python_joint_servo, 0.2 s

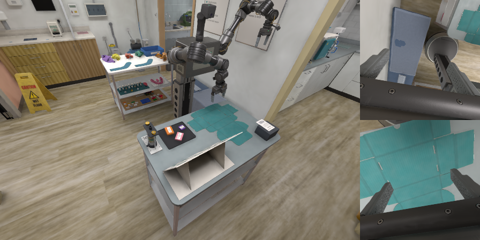R joints 113 14 -115 116 -53 12 12, 436 -57 1003, -5 17 -98, 0 99 17, 110. L joints 3 147 15 108 -81 58 120, 339 447 1326, 0 0 -100, 0 -100 0, 110. Torso joints 761. Base. Camera 1120 -905 1659, -61 43 -66, 54 84 4
right.servo_j([1.971, 0.237, -2.009, 2.030, -0.922, 0.216, 0.216])
right.gripper.move(0.110)
left.servo_j([0.051, 2.557, 0.259, 1.888, -1.419, 1.019, 2.087])
left.gripper.move(0.110)
torso.move(0.761)
base.move(0.000, 0.000, 0.000)

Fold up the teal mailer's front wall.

right.servo_j([1.888, 0.281, -1.971, 2.088, -0.977, 0.114, 0.575])
left.servo_j([0.051, 2.561, 0.258, 1.885, -1.421, 1.022, 2.082])
torso.move(0.760)
